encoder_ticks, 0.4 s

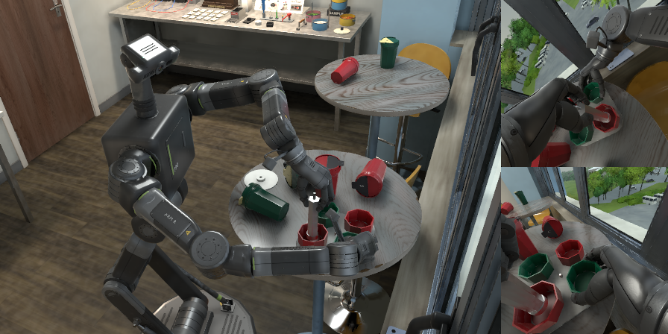R joints 74 32 -61 45 118 -73 -14, 605 -180 1084, -37 60 -71, 85 52 0, 73, tips 15 5 124, 21 92 126, 4 93 125, -12 92 121, -27 89 109. L joints 107 -6 -90 71 73 -78 66, 507 -162 1195, 0 0 -100, -97 23 0, 20, tips 15 -28 124, 21 -63 125, 3 -64 126, -12 -57 122, -27 -59 109. Torso joints 390. Base. Camera 591 -1115 2014, -21 78 -59, 98 21 -6
2888,2415,1356,2558,3391,1216,1889,73,15,5,124,21,92,126,4,93,125,-12,92,121,-27,89,109,3265,1981,1023,2853,2878,1166,2804,20,15,-28,124,21,-63,125,3,-64,126,-12,-57,122,-27,-59,109,390,0,0,2048

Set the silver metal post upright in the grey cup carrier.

2889,2413,1355,2554,3390,1215,1889,58,16,23,123,21,82,126,4,87,125,-12,89,121,-27,89,109,3252,2016,1068,2744,2918,1211,2567,4,15,-44,120,20,-54,122,4,-57,123,-12,-58,122,-27,-59,109,390,0,0,2048
